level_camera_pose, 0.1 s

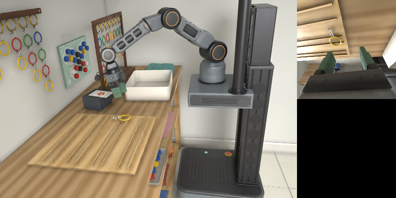R -168 453 1125, 21 97 -13, 21 9 97, 67. Base. Camera 580, -3 40 91, 100 7 0
R458613531521597487521509597067 B500500500

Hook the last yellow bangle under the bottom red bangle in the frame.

R460620521531594489522504597067
